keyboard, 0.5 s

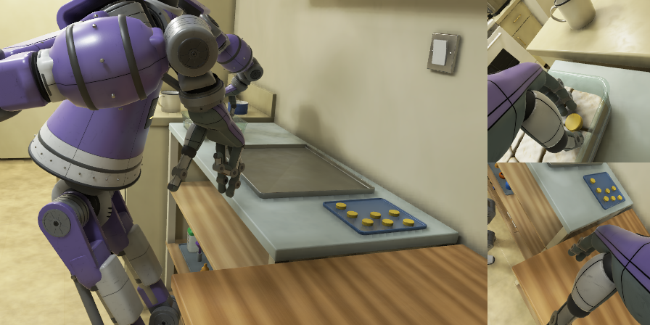R -46 263 733, -17 97 -20, 64 26 72, 96, tips 15 -12 123, 23 106 124, 6 106 125, -10 40 66. L -50 392 1874, 1 100 0, 96 -1 -29, 32, tips 15 -23 124, 24 -69 125, 6 -69 125, -10 -40 66. Base. Camera 441, 2 29 96, 100 -7 0

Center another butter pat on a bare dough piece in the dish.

L> x23 thumb 0 -7 0 index 0 7 0 middle 0 8 -1
